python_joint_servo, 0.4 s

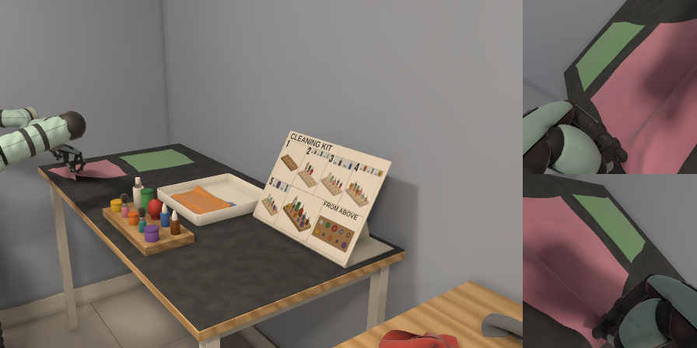R joints 117 46 -90 103 97 -104 140, 589 -61 850, 0 0 -100, 93 -36 0, 0, tips 9 42 100, 17 33 102, 4 52 103. L joints 95 58 -67 93 88 -73 60, 660 127 851, 0 0 -100, -93 36 0, 0, tips 10 -40 100, 18 -35 102, 2 -44 104. Torso joints 110. Base. Camera -579 -1677 1461, 79 52 -32, 55 -84 0
right.servo_j([2.034, 0.798, -1.570, 1.806, 1.701, -1.809, 2.442])
right.gripper.move(0.000)
right.move_thumb(0.009, 0.042, 0.100)
right.move_index(0.017, 0.033, 0.102)
right.move_middle(0.004, 0.052, 0.103)
left.servo_j([1.657, 1.017, -1.161, 1.629, 1.533, -1.271, 1.051])
left.gripper.move(0.000)
left.move_thumb(0.010, -0.040, 0.100)
left.move_index(0.018, -0.035, 0.102)
left.move_middle(0.002, -0.044, 0.104)
torso.move(0.110)
base.move(0.000, 0.000, 0.000)

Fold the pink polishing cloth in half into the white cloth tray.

right.move_thumb(0.015, 0.055, 0.094)
right.move_index(0.016, 0.024, 0.096)
right.move_middle(0.004, 0.047, 0.101)
left.servo_j([1.639, 1.015, -1.166, 1.644, 1.505, -1.259, 1.067])
left.gripper.move(0.038)
left.move_thumb(0.012, -0.014, 0.104)
left.move_index(0.018, -0.065, 0.106)
left.move_middle(0.004, -0.064, 0.105)
